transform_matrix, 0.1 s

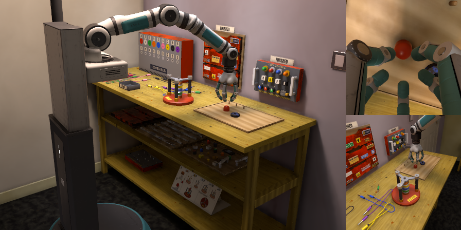R 739 -158 84, 0 0 -100, -41 -91 0, 45, tips 0 -31 146, 29 -9 146, 18 24 146, -18 24 146, -29 -9 146. Base. Camera -574 -1649 704, 51 79 -35, 84 -54 1
matrix: 0.911 -0.412 0.001 0.739 -0.412 -0.911 -0.001 -0.158 0.001 0.000 -1.000 0.084; gripper: 0.045; thumb: 0.000 -0.031 0.146; index: 0.029 -0.009 0.146; middle: 0.018 0.024 0.146; ring: -0.018 0.024 0.146; little: -0.029 -0.009 0.146
base: 0.000 0.000 0.000

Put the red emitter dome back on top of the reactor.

matrix: 0.911 -0.412 0.001 0.740 -0.412 -0.911 0.000 -0.158 0.001 0.000 -1.000 0.081
